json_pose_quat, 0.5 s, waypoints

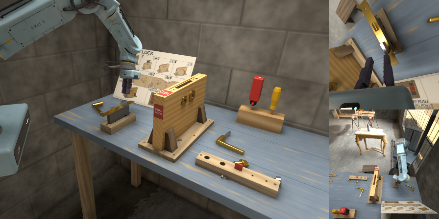R 550 207 148, -23 -31 -92, -29 92 -24, 25. Base. Camera 353 -684 486, 36 83 -42, 92 -38 5
{"arm": {"position": [0.550, 0.207, 0.148], "rotation": [0.137, 0.131, -0.971, 0.143], "gripper": 0.025}, "base": [0.000, 0.000, 0.000]}

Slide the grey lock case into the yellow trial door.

{"arm": {"position": [0.550, 0.203, 0.150], "rotation": [0.305, 0.271, -0.908, 0.094]}}
